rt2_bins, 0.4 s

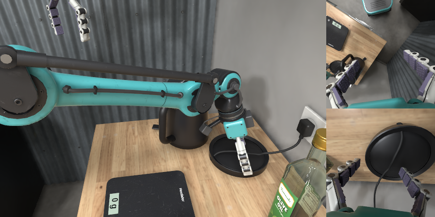R 774 -554 39, 17 -30 -94, 87 50 0, 106. L 610 -57 356, 0 0 -100, 0 100 0, 116. Camera 249 -677 531, 65 53 -54, 61 -79 -3

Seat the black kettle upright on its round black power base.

0 124 129 119 135 117 128 56 128 128 128 128 128 128 0
